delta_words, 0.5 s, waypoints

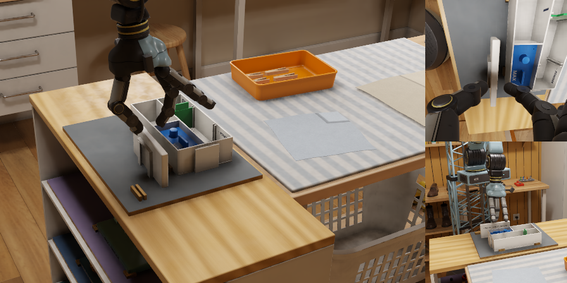R -113 630 1227, 14 99 -4, 89 -10 44, 27, tips 0 -27 176, 30 125 157, 0 24 178, -30 123 159. Camera 755, 1 48 88, 100 -2 0

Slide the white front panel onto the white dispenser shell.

R down 26 away 1t500500500i500500500m500500499r500503498
